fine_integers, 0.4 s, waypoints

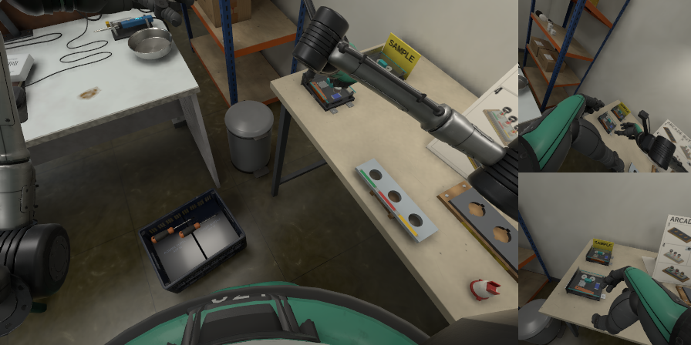R 553 -218 153, 47 11 -88, 24 -97 1, 49, tips 15 15 124, 24 79 126, 6 79 125, -10 40 66, -22 39 59. L 517 42 337, -20 -91 -36, -98 19 7, 96, tips 15 12 123, 21 -106 124, 4 -106 125, -13 -107 122, -28 -104 102. Base. Camera 106 -10 523, 50 -8 -86, -14 -99 1
55310,-21768,15340,-29712,-3615,-7594,4945,1479,1456,12434,2388,7888,12561,636,7914,12513,-994,4047,6576,-2165,3864,5941,51714,4224,33697,13334,-15412,8349,9600,1502,1197,12309,2112,-10566,12424,398,-10619,12530,-1257,-10691,12154,-2814,-10438,10222,0,0,0

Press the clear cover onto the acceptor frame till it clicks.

done
